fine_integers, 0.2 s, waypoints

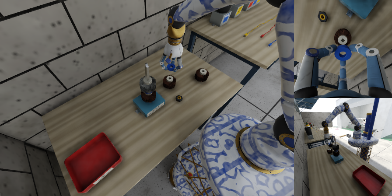R 554 68 158, 0 0 -100, 97 24 0, 38, tips 0 -27 146, 23 13 145, -24 14 146. Base. Camera 114 390 669, 52 -20 -83, -42 -90 -5
55383,6750,15788,-19374,-24727,81,3784,0,-2650,14558,2328,1329,14533,-2387,1354,14602,0,0,0

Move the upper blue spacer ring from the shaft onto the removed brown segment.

55279,6720,14013,-19369,-24726,88,2342,0,-1955,14295,1523,856,14192,-1444,812,14257,2,14,1
